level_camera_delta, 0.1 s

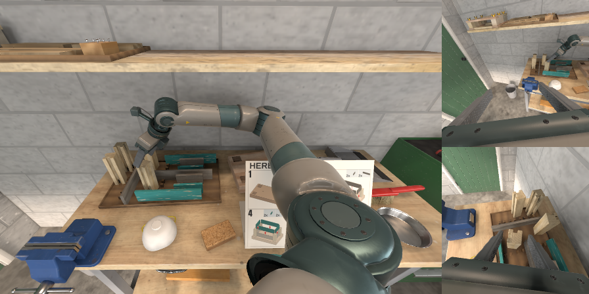R -303 414 513, -55 82 18, 31 0 95, 68. L -425 94 -151, -35 55 76, 92 2 40, 128. Base. Head -49 35. Camera 1491, 0 57 82, 100 0 0

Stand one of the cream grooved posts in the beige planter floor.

R499503500 L500500500 B500500500 E501500
